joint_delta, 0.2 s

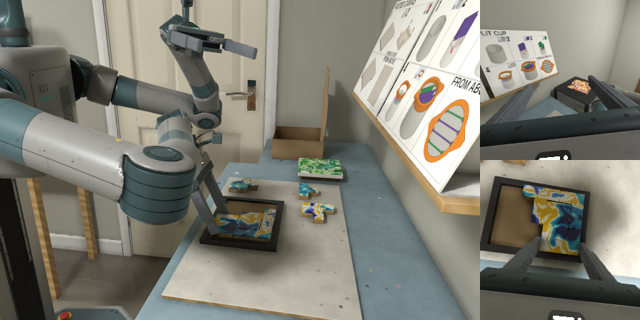R joints 78 26 -91 127 -125 101 110, 535 -82 46, 40 -8 -91, -19 -98 1, 88. L joints 69 16 -36 132 -132 75 43, 556 -86 459, 55 -83 -13, -82 -56 13, 128. Torso joints 649. Base. Camera 587 -885 492, 0 94 -34, 100 0 0

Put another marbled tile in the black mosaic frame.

R497501498499496498500491 B500500500
